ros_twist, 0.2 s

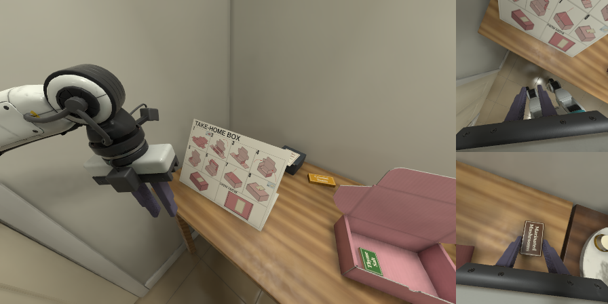R 178 -785 19, 38 -25 -89, -55 -83 0, 55. L 367 100 241, -2 -9 -100, -17 -98 9, 30. Camera 155 -14 559, 78 -12 -62, -16 -99 0

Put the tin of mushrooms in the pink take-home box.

right_twist: {linear: {x: -0.021, y: 0.024, z: 0.130}, angular: {x: 0.00, y: 0.04, z: 0.00}}
right_gripper: {position: 0.049}
left_twist: {linear: {x: 0.000, y: 0.000, z: 0.000}, angular: {x: 0.00, y: 0.00, z: 0.00}}
left_gripper: {position: 0.030}
